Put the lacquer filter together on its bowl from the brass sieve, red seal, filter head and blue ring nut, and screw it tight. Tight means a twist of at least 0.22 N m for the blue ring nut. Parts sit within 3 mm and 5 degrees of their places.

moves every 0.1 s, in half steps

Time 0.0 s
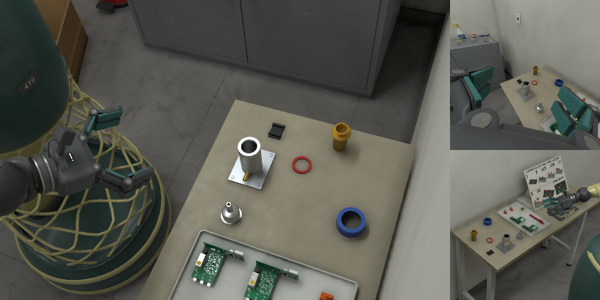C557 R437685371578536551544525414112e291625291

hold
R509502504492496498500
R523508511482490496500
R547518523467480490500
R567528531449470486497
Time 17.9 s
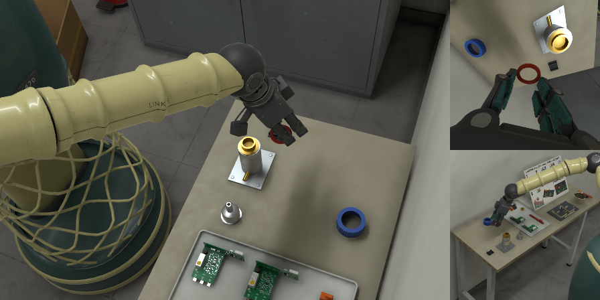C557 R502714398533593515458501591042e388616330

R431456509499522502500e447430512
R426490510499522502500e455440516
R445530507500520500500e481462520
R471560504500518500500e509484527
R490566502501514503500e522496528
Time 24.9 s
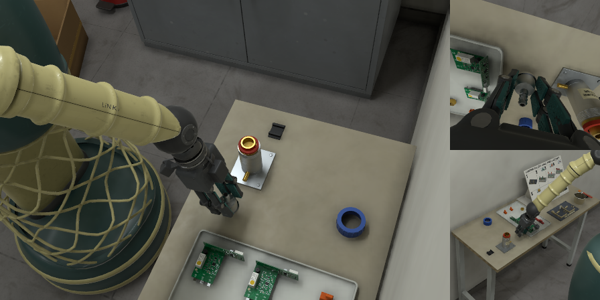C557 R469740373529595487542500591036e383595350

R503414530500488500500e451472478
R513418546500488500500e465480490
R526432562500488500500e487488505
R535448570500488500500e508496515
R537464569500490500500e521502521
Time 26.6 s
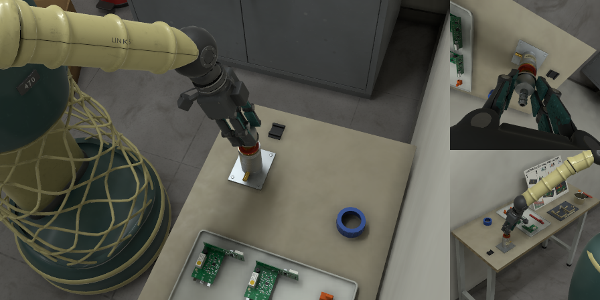C557 R482721400530595492525500597036e384592356

R499522502
R500518500
R499516502
R499514502
R500508500
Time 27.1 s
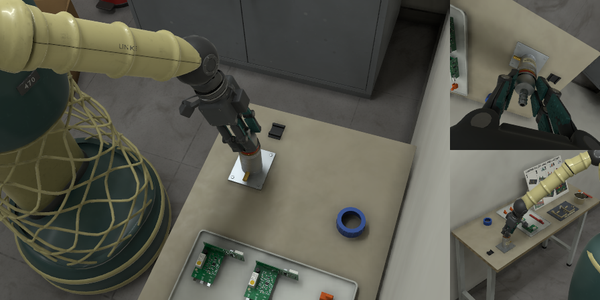C557 R482727400531595492525500597036e386594357

hold
hold
R500502500500500500520
hold
hold
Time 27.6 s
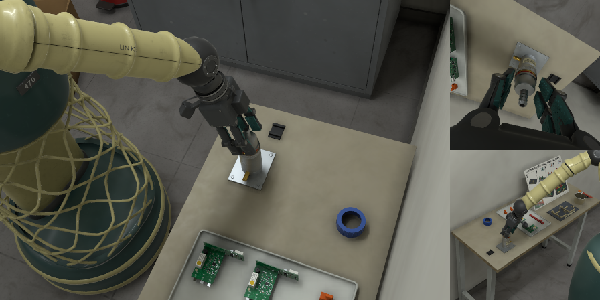C557 R482727400531595492525500597055e387594357

hold
hold
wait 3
R500480500499490502505
R503456499497478505506e479508456
R514434489496466507500e474520434
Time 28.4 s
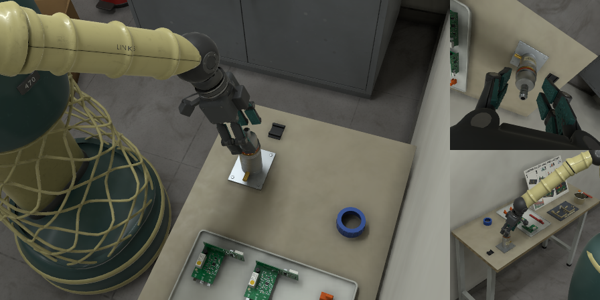C557 R482722400530595494517501599062e384594352

R528428478496458509505e481534426
R552450461495452511500e504554428
R574478449495450511504e525574439
R583506445496450509500e541586453
R582524442494450508505e546588465
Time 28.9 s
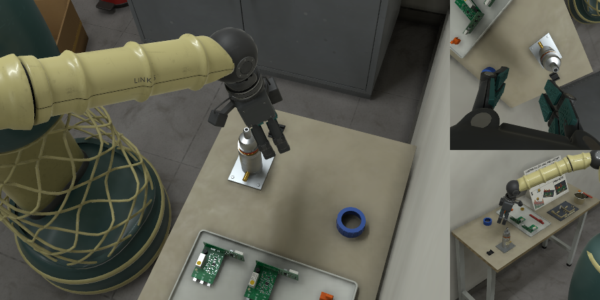C557 R497712389521598501472505596071e387611335

R577534442494450508500e552588476
R576540446493450510504e554588489
R576546446494452508500e555586500
R576548446494450508505e556586509
R572552448494450508500e557586519
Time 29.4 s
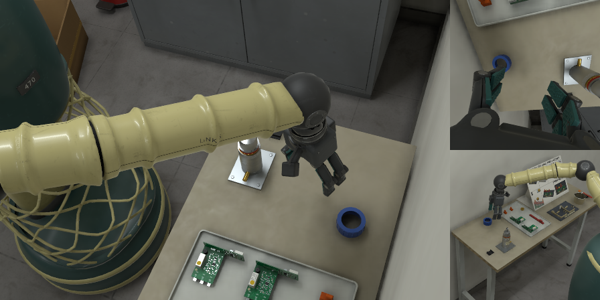C557 R518723373511599504430505572083e402635333

R568556451494452508500e557584530
R561560457492454507500e554580535
R551558465493458505500e547570536
R534554476494466504500e535558528
R520548487494474504500
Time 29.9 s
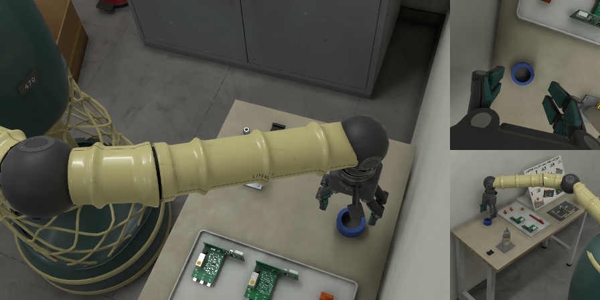C557 R532738362501600502407501537084e415656341

R509536495496482503500
R504524500497488501500
hold
R500502500
hold
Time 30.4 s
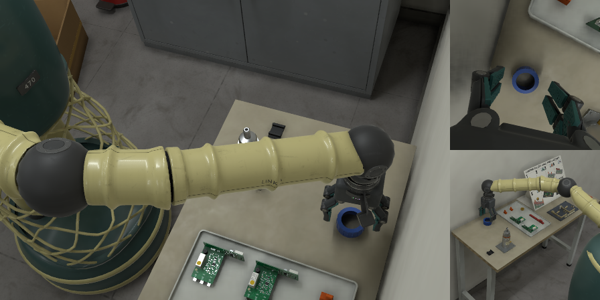C557 R533744361500600500404500528084e417660343

hold
hold
R499514502
R499528502500500500491
R499536502
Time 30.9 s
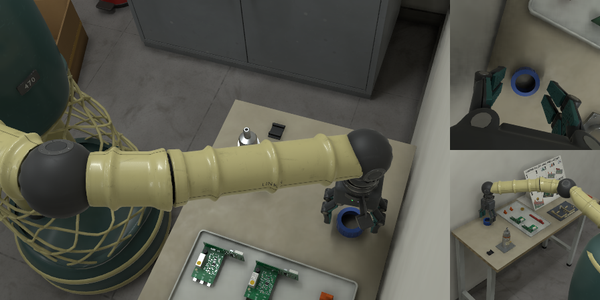C557 R533748361500600500404500528076e418662343

R500534500501500498490
R499526502
R500516500500500500500
hold
R499500502
